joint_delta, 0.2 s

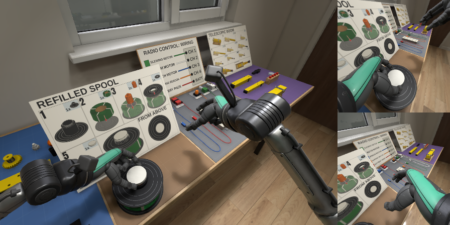R joints 29 31 -22 135 17 -91 87, 504 -115 210, 35 53 -77, 83 -55 0, 72, tips 15 3 124, 24 90 125, 7 90 125, -10 40 66, -21 39 60. L joints 17 57 -32 132 48 -45 56, 410 67 88, -9 -62 -78, -99 16 -1, 33, tips 17 -14 124, 16 -79 125, 6 -45 63, -10 -43 56, -22 -42 51. Torso joints 221. Base. Camera 157 -7 519, 77 -6 -63, -7 -100 1

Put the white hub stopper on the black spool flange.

R500500500500500500500499t500500500i500500500r500500500l500500500 L495498497495493508496485t502479497i502521496m500500500r500501500l500500500 B500500500
